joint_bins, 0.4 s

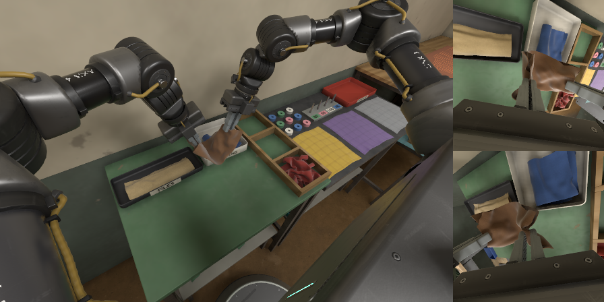R joints 109 33 -109 102 -56 19 -9, 548 -150 176, 4 37 -93, -10 -92 -38, 9. L joints 103 9 -99 86 -61 15 -14, 559 -32 177, 4 -38 -93, -11 -92 37, 3. Torso joints 753. Base. Camera 162 175 615, 52 -43 -74, -60 -80 5

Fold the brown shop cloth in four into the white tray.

128 131 116 92 128 146 93 12 127 95 117 67 132 144 106 0 129 128 128 128
